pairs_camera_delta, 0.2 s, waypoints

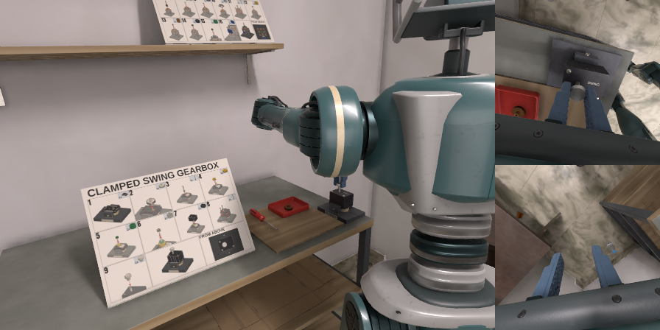R 637 23 965, 6 95 30, -100 4 5, 41. L 337 66 1088, 6 95 31, 52 24 -82, 21. Base. Camera 530, -6 -95 -30

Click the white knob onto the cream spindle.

R: position x=+0 y=+0 z=+0 rotation rx=-0.1 ry=+0.0 rz=+0.0 | L: position x=+0 y=+0 z=-1 grip=+38 | base forward=+0 left=+0 turn_left=+0.0
